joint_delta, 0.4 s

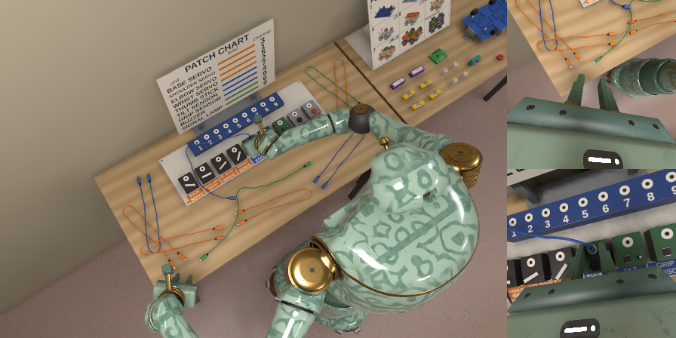R joints 71 -4 -94 68 57 -86 110, 555 71 57, 58 0 -82, -1 -100 0, 26. L joints 101 128 -104 118 129 -76 -35, 243 512 182, 38 -32 -87, -65 -76 0, 26. Torso joints 366. Base. Camera 35 424 1412, 29 -21 -93, -55 -83 1

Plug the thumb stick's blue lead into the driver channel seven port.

R542603521713581362592500 L405422587511577496786500 B500500500
